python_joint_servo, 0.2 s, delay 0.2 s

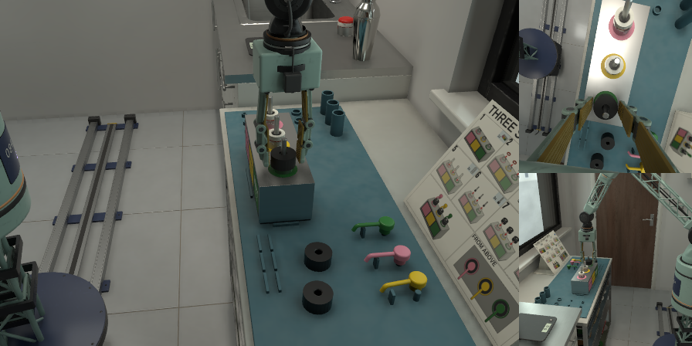R joints 23 44 106 -1 30 -104, 731 -294 162, 0 -1 -100, 99 -13 0, 65. Torso joints 224. Base. Camera 413 -1088 716, 26 77 -58, 95 -31 0
arm.servo_j([0.395, 0.773, 1.848, -0.012, 0.518, -1.820])
arm.gripper.move(0.065)
torso.move(0.224)
base.move(0.000, 0.000, 0.000)

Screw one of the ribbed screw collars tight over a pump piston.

arm.servo_j([0.394, 0.773, 1.846, -0.016, 0.521, -2.258])
arm.gripper.move(0.049)
